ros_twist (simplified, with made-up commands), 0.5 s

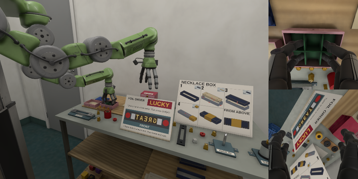R 635 37 279, 0 0 -100, 0 100 0, 126, tips 18 -74 147, 18 74 147, -18 74 147, -18 -74 147. L 441 385 38, 0 1 -100, 75 -66 -1, 40, tips 18 28 146, 18 -28 146, -18 -28 146, -18 28 146. Base. Camera 347 -632 456, 28 92 -28, 96 -29 1

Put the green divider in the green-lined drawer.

right_twist: {linear: {x: 0.000, y: 0.000, z: 0.000}, angular: {x: 0.00, y: 0.00, z: 0.00}}
right_gripper: {position: 0.126}
right_thumb: {thumb_x: 0.000, thumb_y: 0.000, thumb_z: 0.000}
right_index: {index_x: 0.000, index_y: 0.000, index_z: 0.000}
right_middle: {middle_x: 0.000, middle_y: 0.000, middle_z: 0.000}
right_ring: {ring_x: 0.000, ring_y: 0.000, ring_z: 0.000}
left_twist: {linear: {x: 0.006, y: 0.004, z: 0.067}, angular: {x: 0.00, y: 0.00, z: 0.00}}
left_gripper: {position: 0.054}
left_thumb: {thumb_x: 0.000, thumb_y: 0.018, thumb_z: 0.001}
left_index: {index_x: 0.000, index_y: -0.018, index_z: 0.001}
left_middle: {middle_x: 0.000, middle_y: -0.018, middle_z: 0.001}
left_ring: {ring_x: 0.000, ring_y: 0.020, ring_z: 0.001}
cmd_vel: {linear: {x: 0.000, y: 0.000}, angular: {z: 0.000}}
